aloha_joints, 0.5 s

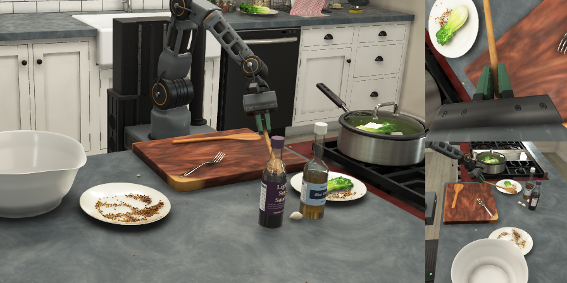R joints -14 6 117 -35 28 -108, 531 64 1039, 59 -13 -80, -45 -87 -19, 11. Torso joints 470. Camera 2032 -1020 1638, -81 49 -33, 50 86 5
[-0.240, 0.105, 2.039, -0.609, 0.482, -1.893, 0.12, 0.470]

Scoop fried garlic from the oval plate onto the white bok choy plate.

[-0.326, 0.243, 1.854, -0.535, 0.623, -2.260, 0.00, 0.470]
